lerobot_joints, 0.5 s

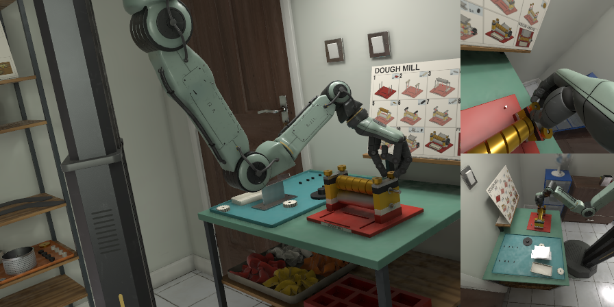R joints -18 17 102 -28 -93 42, 643 99 908, 0 -1 -100, 85 -53 0, 15, tips 18 39 148, 31 73 149, 7 73 149, -13 51 68. Torso joints 665. Base. Camera -1 -1158 1300, 16 97 -20, 97 -19 -16
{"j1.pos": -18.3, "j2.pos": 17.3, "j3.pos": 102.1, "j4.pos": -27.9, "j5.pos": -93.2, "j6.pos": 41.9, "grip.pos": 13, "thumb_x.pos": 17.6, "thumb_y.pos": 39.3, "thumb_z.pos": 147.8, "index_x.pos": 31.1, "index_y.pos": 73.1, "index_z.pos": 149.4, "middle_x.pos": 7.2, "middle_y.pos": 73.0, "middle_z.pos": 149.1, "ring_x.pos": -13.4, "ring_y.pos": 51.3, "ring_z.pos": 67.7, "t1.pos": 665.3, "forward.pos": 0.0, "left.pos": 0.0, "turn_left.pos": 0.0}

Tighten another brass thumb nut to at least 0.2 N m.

{"j1.pos": -20.0, "j2.pos": 19.3, "j3.pos": 99.2, "j4.pos": -32.5, "j5.pos": -97.4, "j6.pos": 50.8, "grip.pos": 16, "thumb_x.pos": 17.6, "thumb_y.pos": 37.4, "thumb_z.pos": 148.1, "index_x.pos": 31.7, "index_y.pos": 75.2, "index_z.pos": 149.5, "middle_x.pos": 7.2, "middle_y.pos": 74.1, "middle_z.pos": 149.1, "ring_x.pos": -13.4, "ring_y.pos": 51.1, "ring_z.pos": 67.4, "t1.pos": 665.3, "forward.pos": 0.0, "left.pos": 0.0, "turn_left.pos": 0.0}
